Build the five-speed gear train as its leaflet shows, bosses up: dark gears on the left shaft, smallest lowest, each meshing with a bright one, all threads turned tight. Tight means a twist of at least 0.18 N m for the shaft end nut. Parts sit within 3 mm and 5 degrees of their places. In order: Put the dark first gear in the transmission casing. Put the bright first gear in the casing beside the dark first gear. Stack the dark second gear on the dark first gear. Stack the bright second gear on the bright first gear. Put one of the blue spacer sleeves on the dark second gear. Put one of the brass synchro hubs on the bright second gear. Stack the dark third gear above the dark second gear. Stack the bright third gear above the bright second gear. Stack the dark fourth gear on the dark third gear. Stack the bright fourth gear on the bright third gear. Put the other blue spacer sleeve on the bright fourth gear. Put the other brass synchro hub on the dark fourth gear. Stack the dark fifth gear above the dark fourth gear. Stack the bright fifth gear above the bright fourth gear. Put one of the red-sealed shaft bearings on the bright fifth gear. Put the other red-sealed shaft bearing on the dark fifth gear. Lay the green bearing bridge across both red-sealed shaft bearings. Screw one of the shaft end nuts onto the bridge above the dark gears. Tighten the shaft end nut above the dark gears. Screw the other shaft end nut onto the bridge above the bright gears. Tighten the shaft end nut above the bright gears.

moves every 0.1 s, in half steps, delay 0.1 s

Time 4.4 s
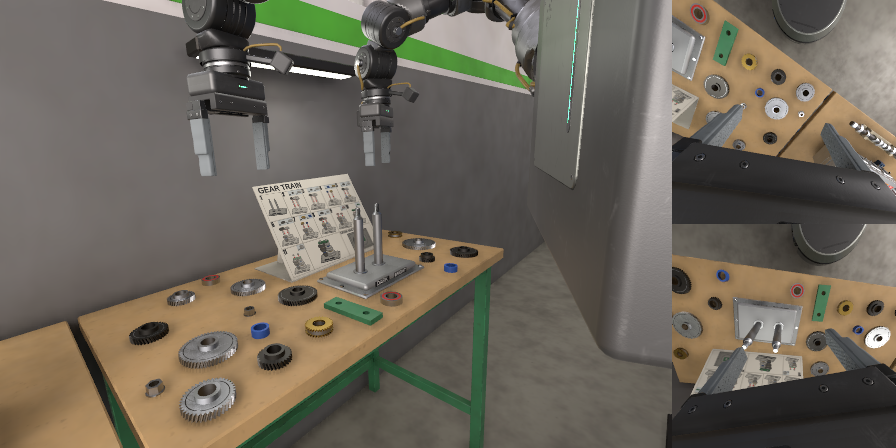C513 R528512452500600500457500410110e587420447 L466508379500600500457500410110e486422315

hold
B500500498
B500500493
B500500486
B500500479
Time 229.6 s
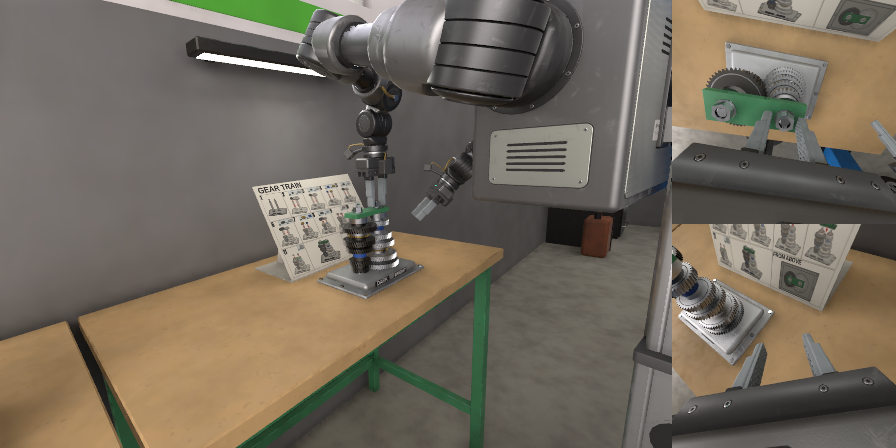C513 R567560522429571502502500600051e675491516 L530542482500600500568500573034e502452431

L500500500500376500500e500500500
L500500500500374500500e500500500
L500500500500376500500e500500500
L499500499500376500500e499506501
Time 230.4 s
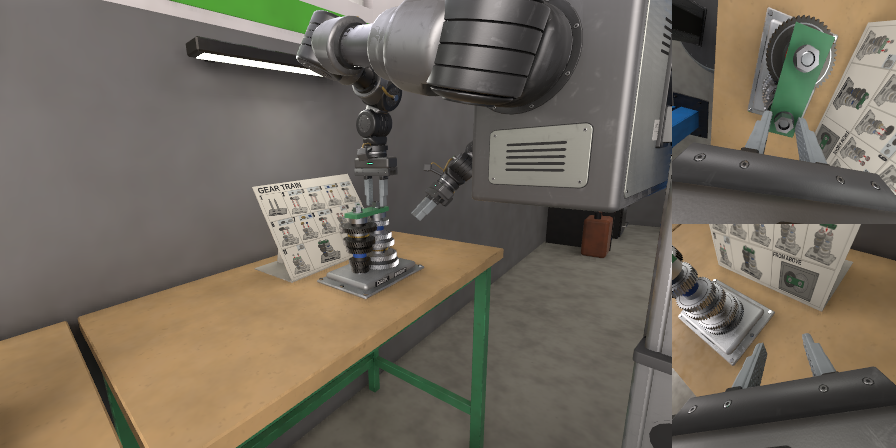C513 R567560522429571502502500600051e675491516 L530542482500600500419500559034e502452431

L500500500500440500500
L500500500500472500500
hold
hold
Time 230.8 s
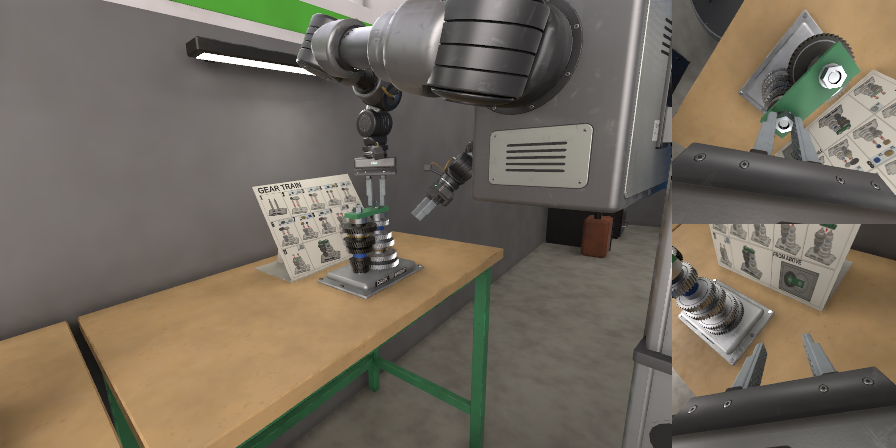C513 R567560522429571502502500600051e675491516 L530541482499600500403499526021e502453431

hold
L501500499500502500500
L501500499500526500500
L501500499500558500500e506482497
L501500499500590500500
L501500499500612500500
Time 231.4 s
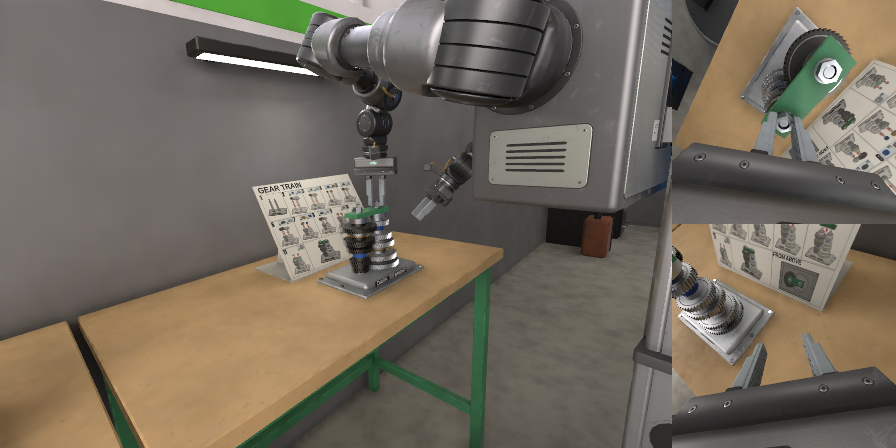C513 R567560522429571502502500600051e675491516 L530541482499600500409499542021e502452431

L501500499499624499500e516472498
L501500499500626500500
L501500499500626500500
L501500499500624500500e524468498
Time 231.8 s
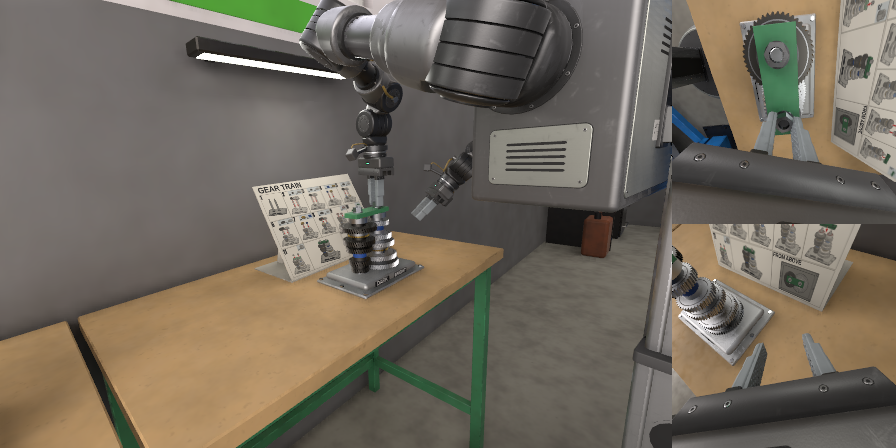C513 R567560522429571502502500600051e675491516 L530542482500600500467500594021e505447430

L501500499500626500500
L501500499500626500500e514484500
L501500499500626500500e506494500
L501500496500626500500e503498500
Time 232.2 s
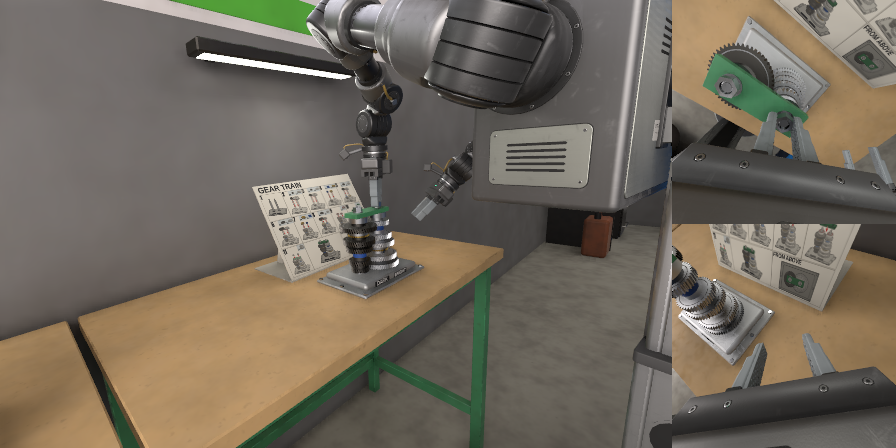C513 R567560522429571502502500600051e675491516 L530542482500600500549500587021e508442430

L501500496500626500500e501500501
L501500496500626500500e499502501
L501500496500626500500e500500500
L500500497500626500500e501502501
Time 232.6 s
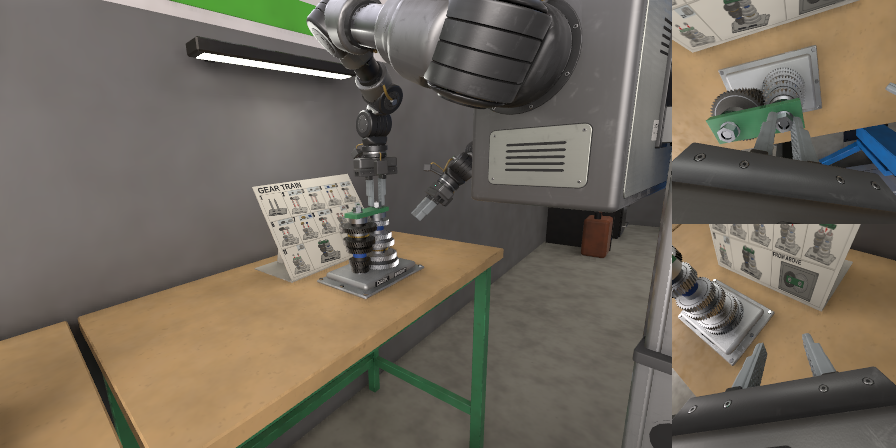C513 R567560522429571502502500600051e675491516 L530542482500600500598500521021e509441430

L500500497500626500500e499504501
L500500497500624500500e497502500
L500500497500624500500e500500500
L500500497500626500500e500500500
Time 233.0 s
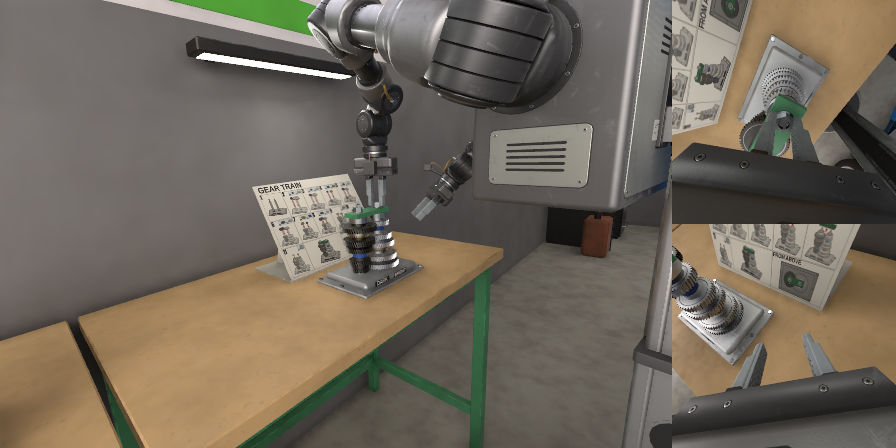C513 R567560522429571502502500600051e675491516 L530542482500600500580500440021e509442430

L500500497500626500500e497502500
L500500497500626500500e500500500
L500500497500624500500e499500499
L500500497500624500500
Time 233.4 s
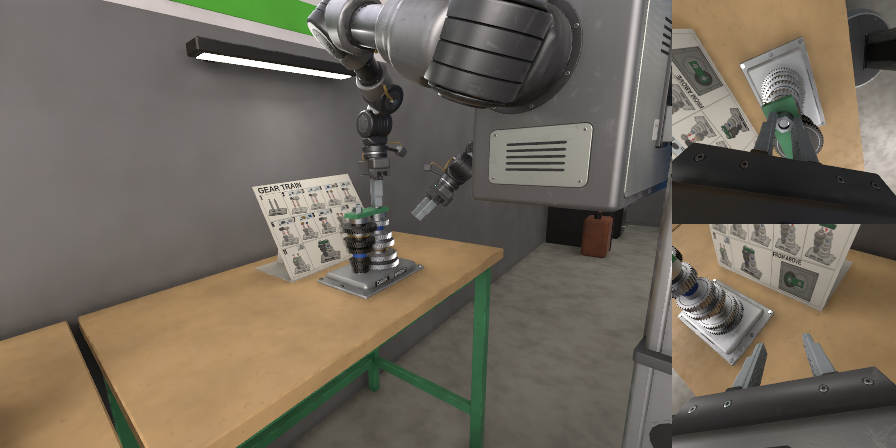C513 R567560522429571502502500600051e675491516 L530542482500600500507500400021e509442430

L500500497500614500500
L500500497500596500500
L500500497500562500500
L500500497500528500500
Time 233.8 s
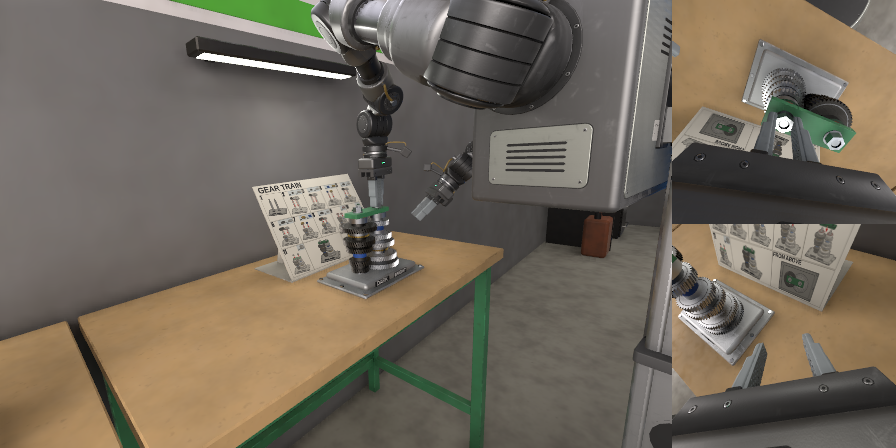C513 R567560522429571502502500600051e675491516 L530542482500600500436500423021e511439430

hold
hold
L499500499500498500513
hold
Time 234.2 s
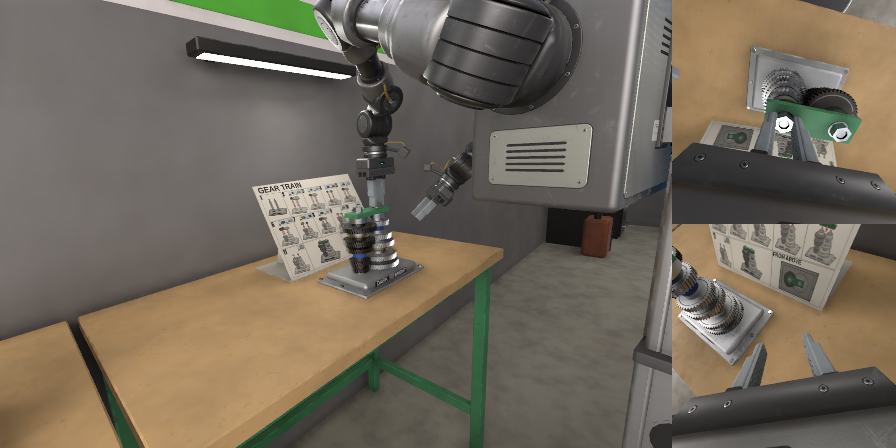C513 R567560522429571502502500600051e675491516 L530542482500600500427500432021e512438430

hold
L500500500
L500500500500498500500
L500500500500476500500
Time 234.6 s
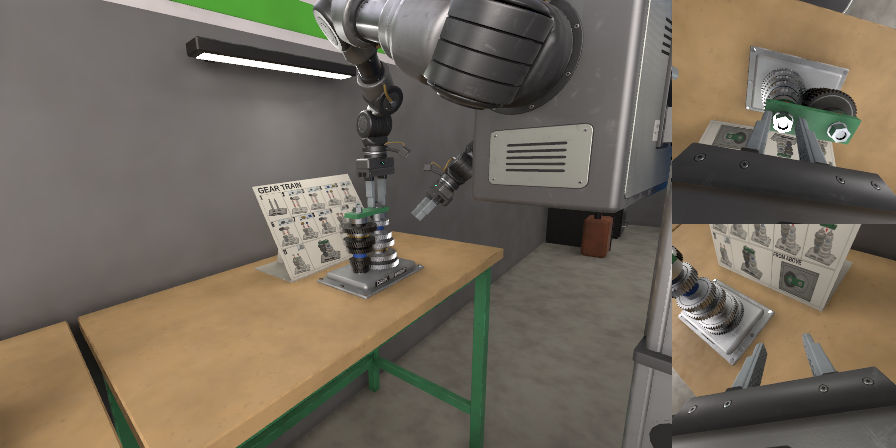C513 R567560522429571502502500600051e675491516 L530542482500600500427500431034e512438430

L500500500500444500500
L500500500500410500500
L500500500500390500500
L500500500500378500500
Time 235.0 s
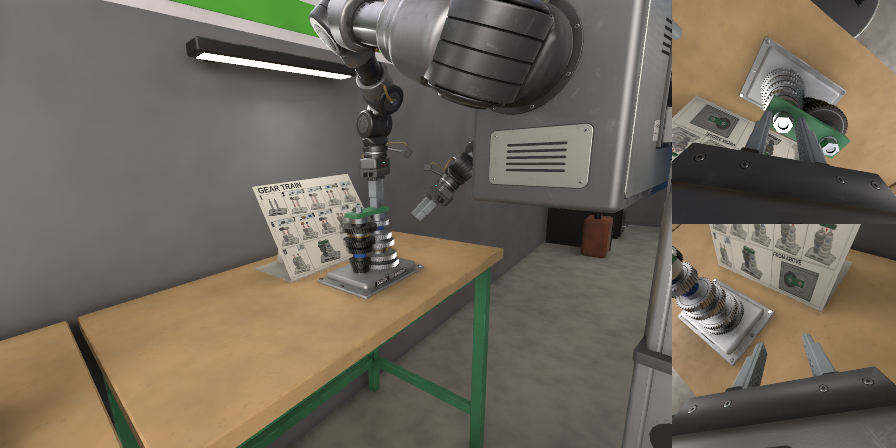C513 R567560522429571502502500600051e675491516 L530542482500600500462500407034e510441430

L500500500500374500500
L500500500500376500500
L500500500500376500500
L499500499500376500500
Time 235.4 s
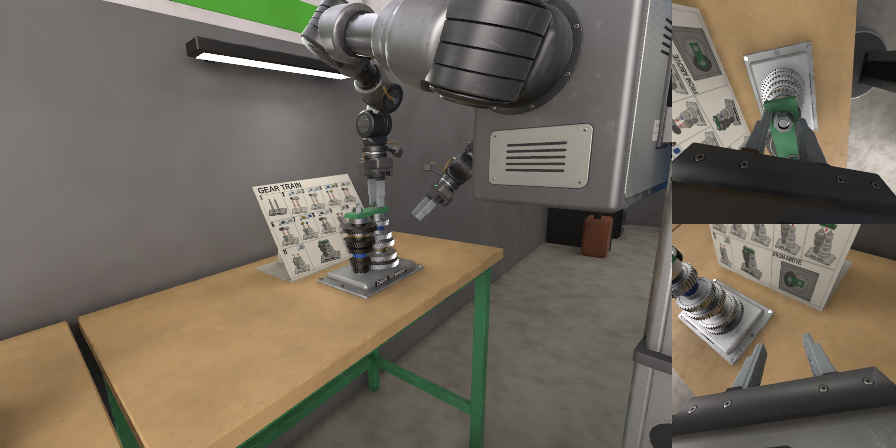C513 R567560522429571502502500600051e675491516 L530542482500600500544500410034e505446431

L500500500501374501500
L501500499500374500500
L501500499500376500500e496512501
L499500499500374500500e501500501
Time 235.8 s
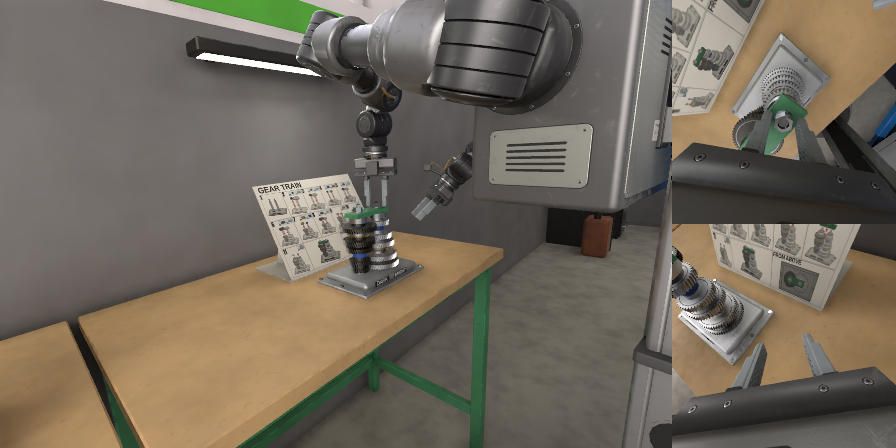C513 R567560522429571502502500600051e675491516 L530542482500600500597500474034e502452431

L500500500500376500500e503494500
L500498500500376500500e501500501
L500500500500376500500e499506501
L500500500500376500500e501500501
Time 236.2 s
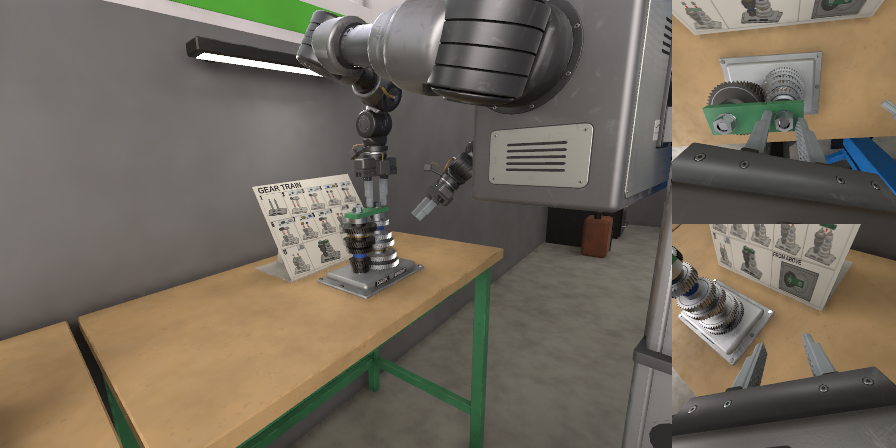C513 R567560522429571502502500600051e675491516 L530542482500600500583500555034e502452431

L499500499500374500500e500500500
L501500499500374500500e503496500
L501500499500374500500e500500500
L500498500500376500500e500500500
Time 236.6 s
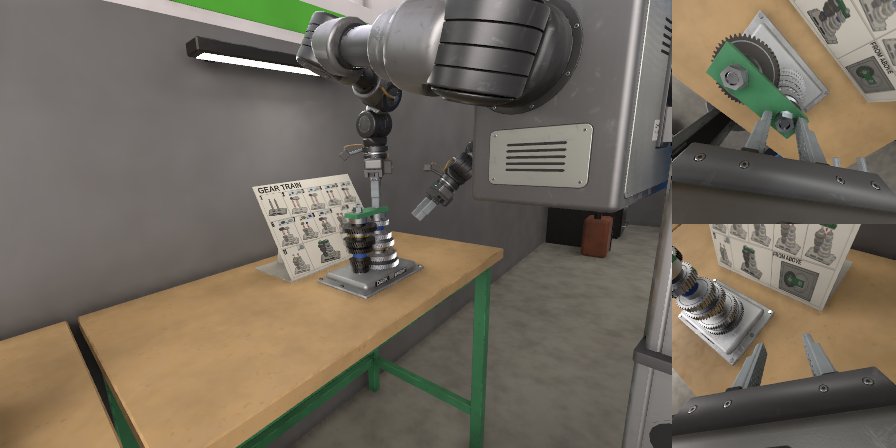C513 R567560522429571502502500600051e675491516 L530542482500600500513500599034e502453431

L499500499500376500500e500500500
L499500499500376500500e500502500
L500500500500376500500e501496499
L500500500500388500500
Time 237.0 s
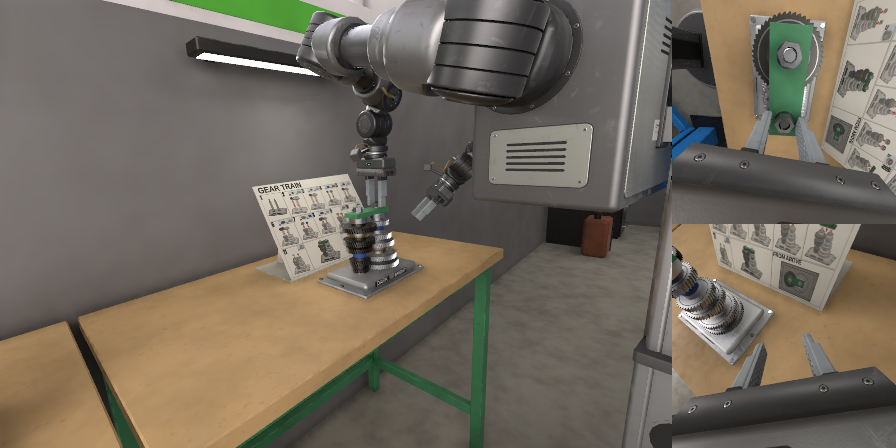C513 R567560522429571502502500600051e675491516 L530542482500600500435500576034e502453431

L501500499500404500466e501494499
L501500499500438500500
L500498500500472500500
hold
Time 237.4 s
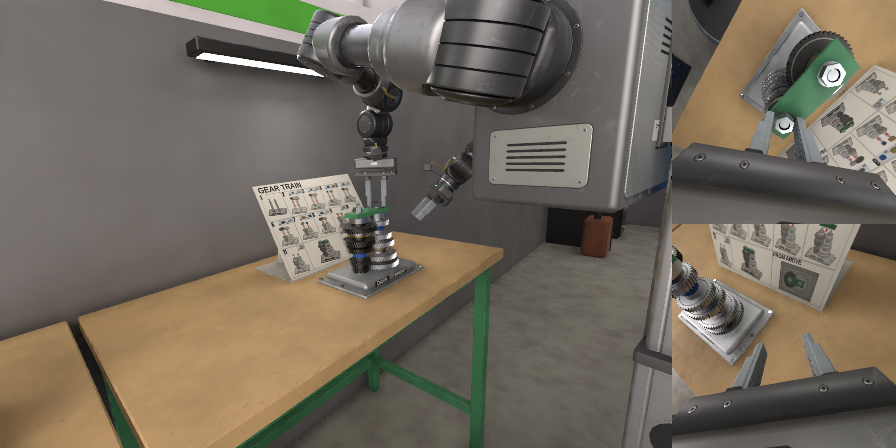C513 R567560522429571502502500600051e675491516 L530542482499600500404499530023e502452431

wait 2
L501498499501502499500
L501498499501526499500
L501500499500558500500e507484498
L501500499500590500500
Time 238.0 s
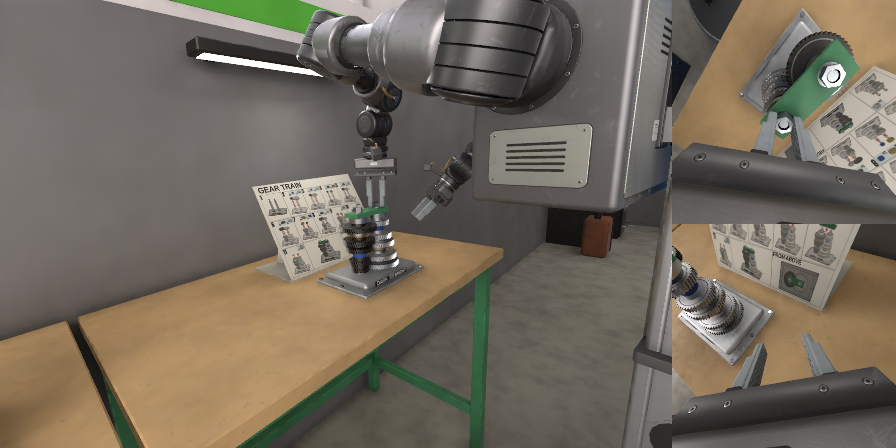C513 R567560522429571502502500600051e675491516 L530542482499600500406499534021e502452431

L501500499500612500500e516472498
L501500499500626500500
L501500499500628500500
L501500499500628500500e524468498
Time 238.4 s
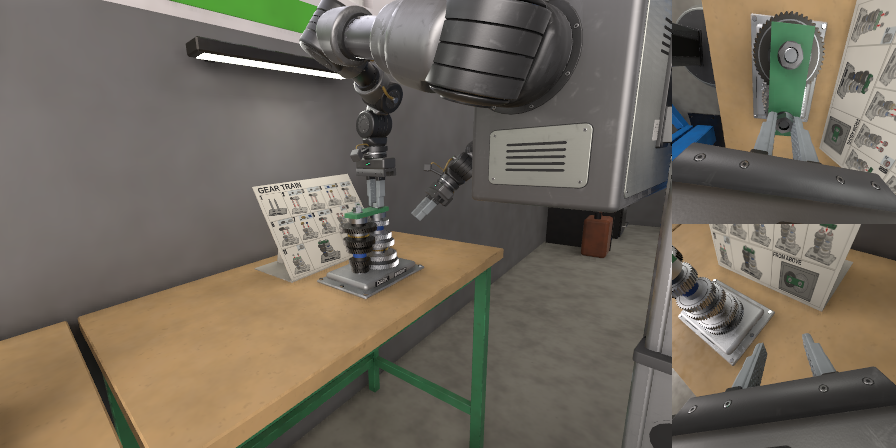C513 R567560522429571502502500600051e675491516 L530542482500600500450500587021e505447430

L501500499500628500500
L503500497499628501500e516482498
L503498497499628501500e503498500
L503498497500628500500e499502501
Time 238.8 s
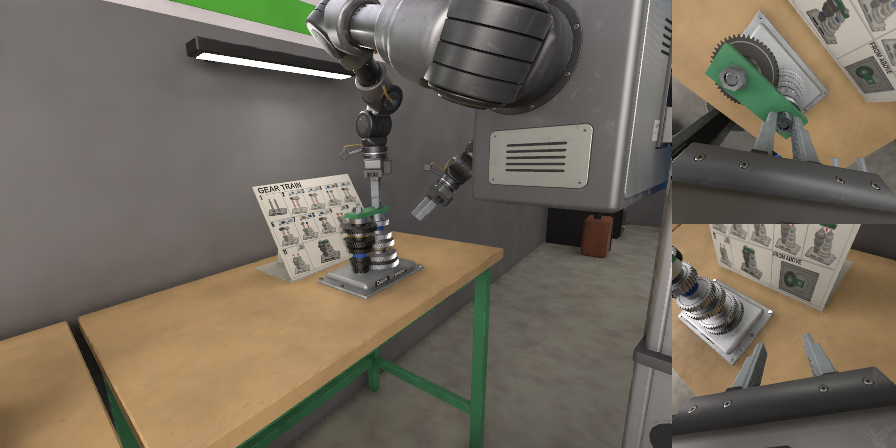C513 R567560522429571502502500600051e675491516 L530542482500600500534500594021e508442430

L503498497500628500500e501498501
L501498496500628500500e501500501
L501498496500626500500e500500500
L501498496499614501500e503500500
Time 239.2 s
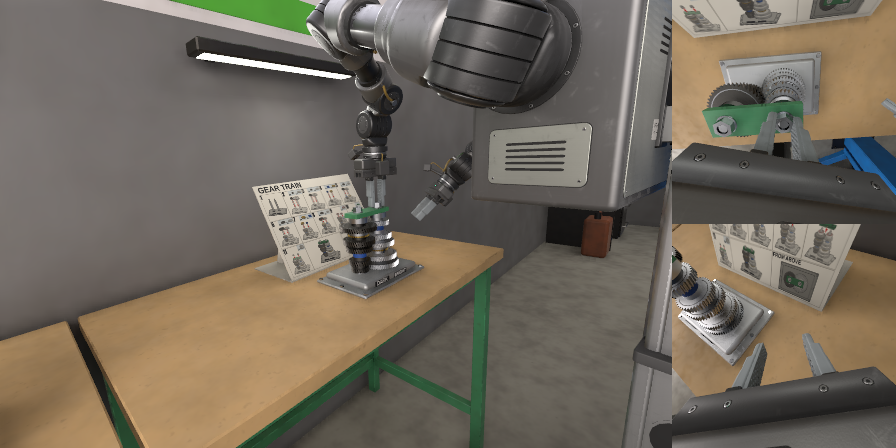C513 R567560522429571502502500600051e675491516 L530542483500600500594500535021e508442430

L501498496499598501500e497504500
L501498496500578500500
L501498496500562500500
L499498496500554500500
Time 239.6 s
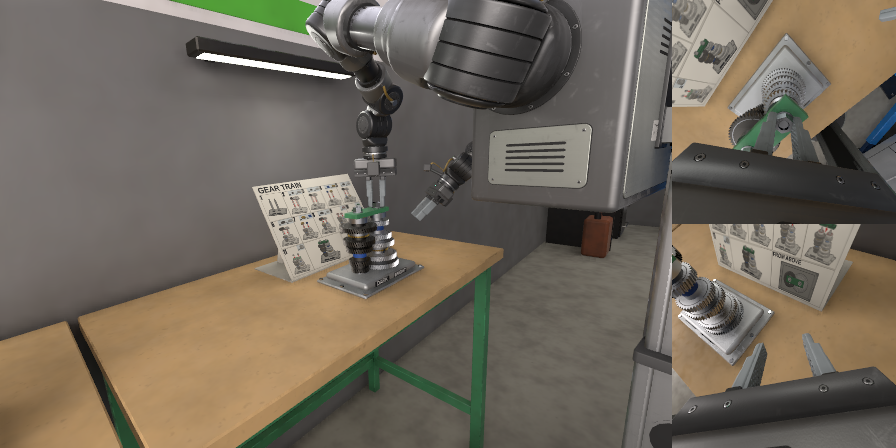C513 R567560522429571502502500600051e675491516 L530542483500600500594500467021e508442430

L499498496500550500500e497502500
L499498496500550500500
L499498496500548500500
L499498496500548500500e500500500
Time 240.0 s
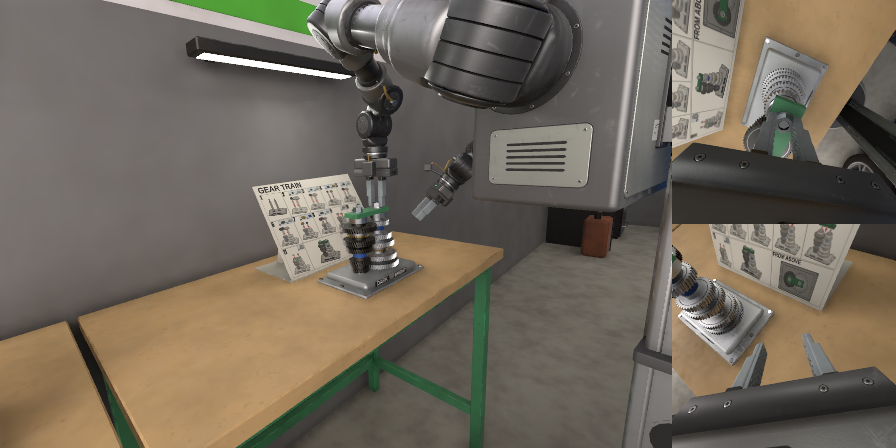C513 R567560522429571502502500600051e675491516 L530542483500600500577500436021e508442430

L499498496500548500500e494506500
L499498496500550500500
L499498496500550500500
L499498496500550500500e500500500
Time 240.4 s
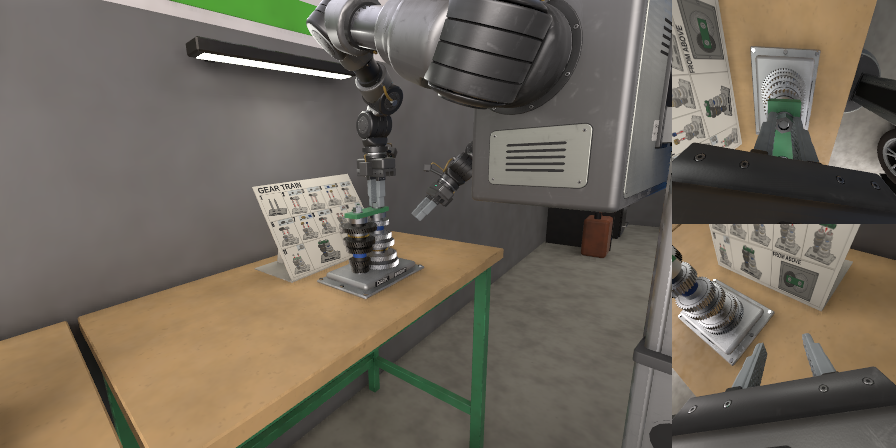C513 R567560522429571502502500600051e675491516 L530542482500600500552500414021e508442430

L499498496500550500500e494504500
L499498496500550500500
L499498496500550500500e501498501
L497498497500540500500e497502500
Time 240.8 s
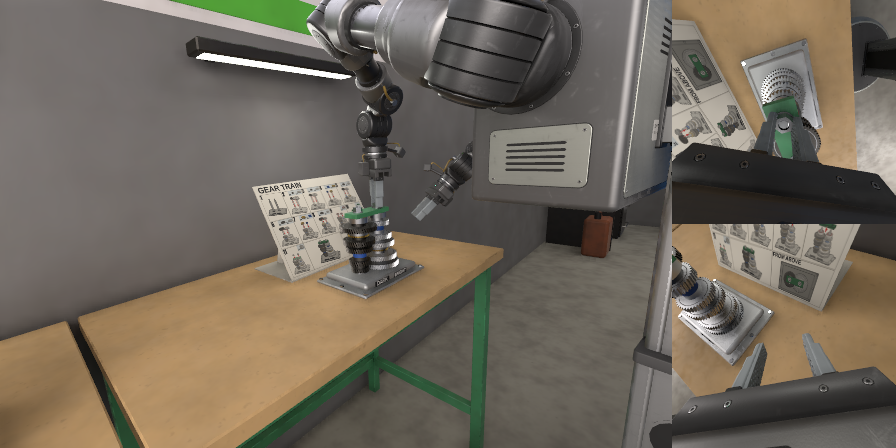C513 R567560522429571502502500600051e675491516 L530542482500600500521500402021e509442430

L500500497500496500500e500500500
hold
hold
hold
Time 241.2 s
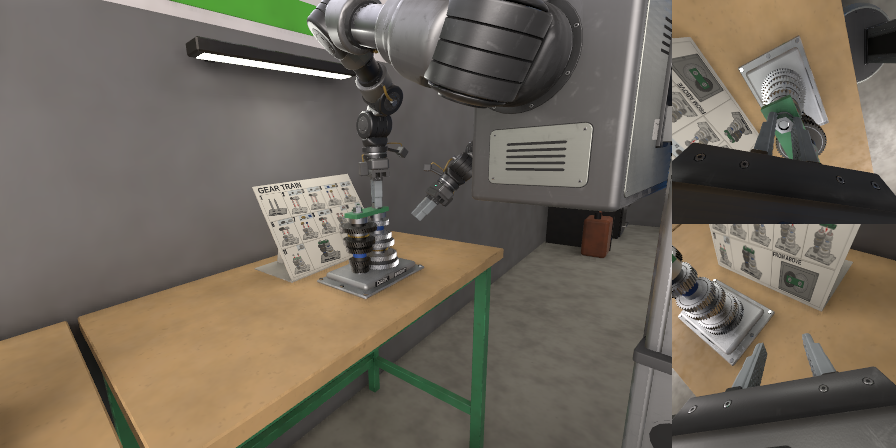C513 R567560522429571502502500600051e675491516 L530542482500600500512500401021e509442430

hold
L500498497500496500514
hold
hold
hold
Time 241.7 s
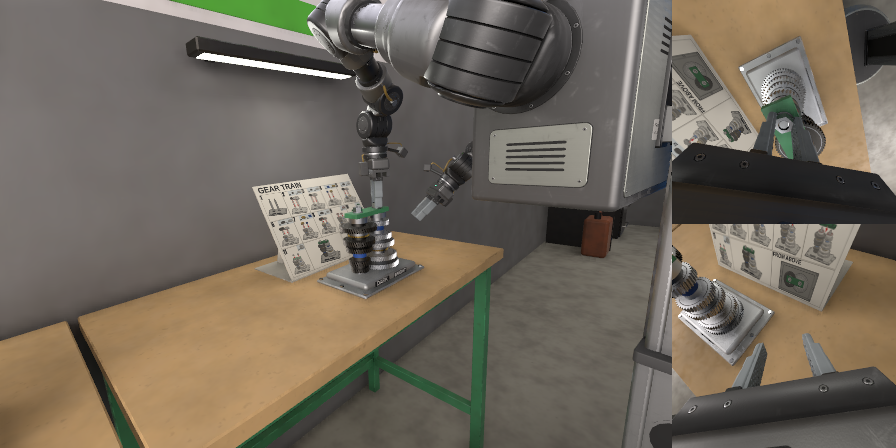C513 R567560522429571502502500600051e675491516 L530542482500600500513500401029e509442430

L500498500
L500486500
L497466497
L484452476
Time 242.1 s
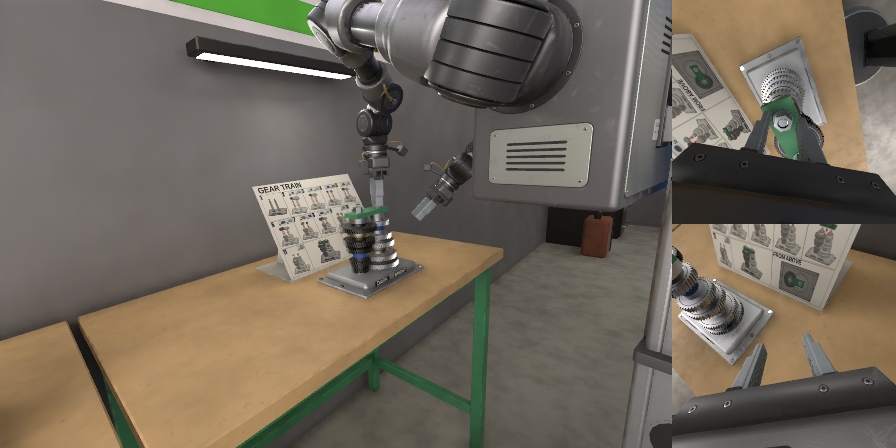C513 R567560522429571502502500600051e675491516 L530540482500600500514500401035e509441430

L468446447
L447450413
L434456392
L427466380
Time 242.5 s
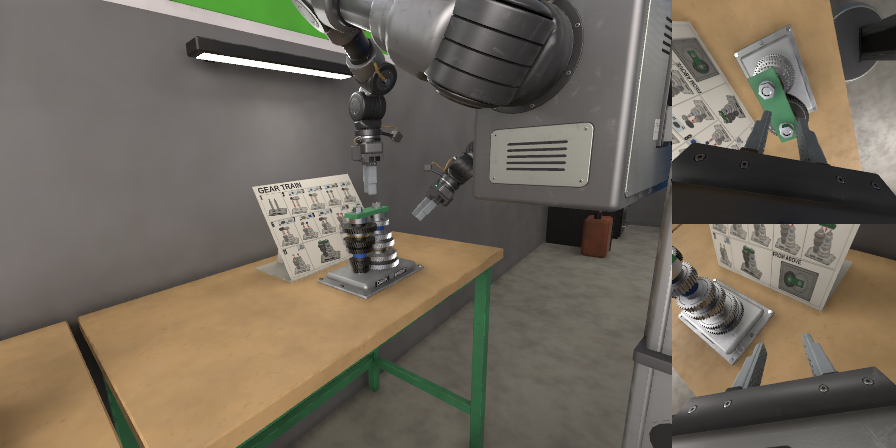C513 R567560522429570502502500600051e675491516 L523531471500600501514500401035e501432421

L426470376
L433474380e430464397
L439478388
L452482409
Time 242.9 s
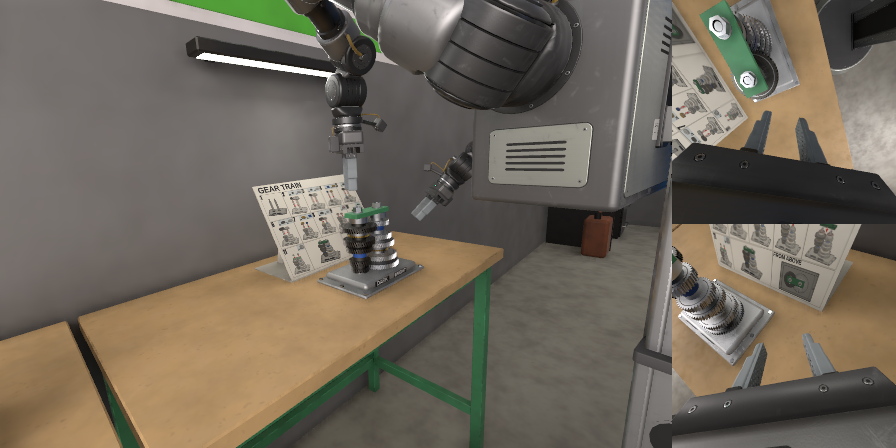C513 R567560522429571502502500600051e675491516 L509525447500600501514501401035e485424401

L465486436
L480492466e480502466
L493496487e490506487
hold
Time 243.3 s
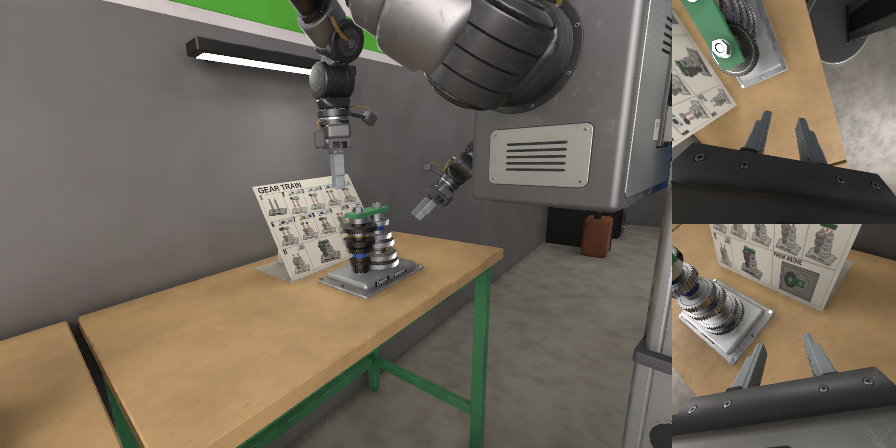C513 R567560521429571502502499600051e675491516 L503522436501600501514501401035e477422388

L500500500499500501500
hold
hold
hold
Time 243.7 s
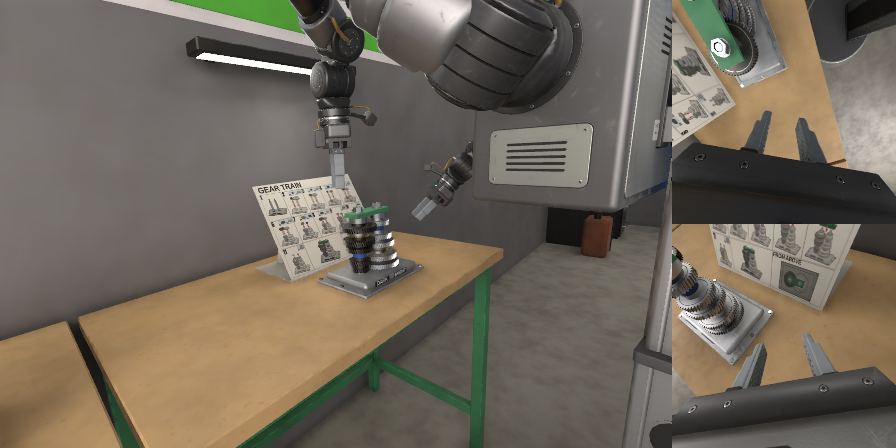C513 R567560522429571502502500600051e675491516 L503522436500600500514500401035e477422388

hold
hold
hold
hold
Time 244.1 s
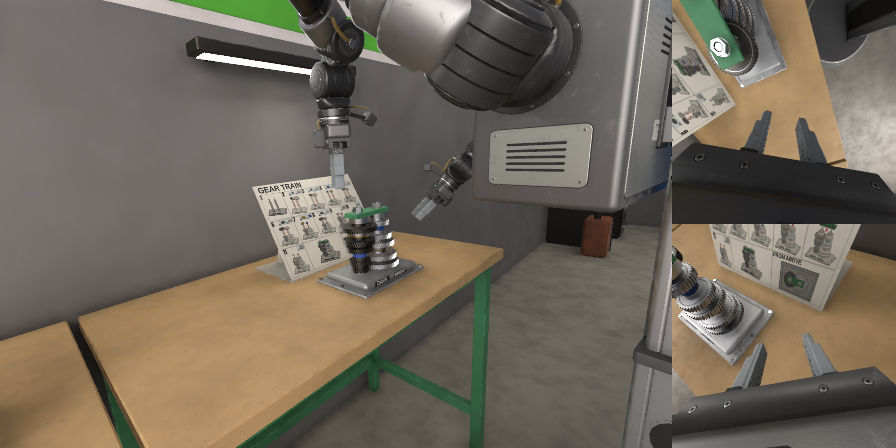C513 R567560522429571502502500600051e675491516 L503522436500600500514500401035e477422388

hold
hold
hold
hold
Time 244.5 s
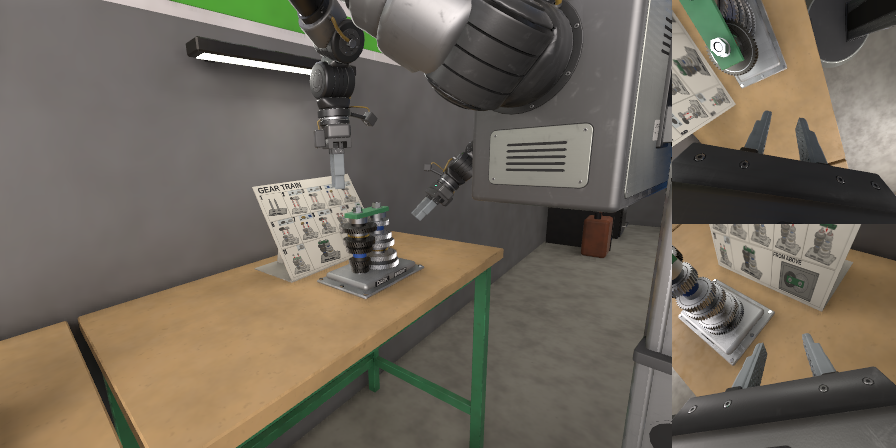C513 R567560522429571502502500600051e675491516 L503522436500600500514500401035e477422388

done
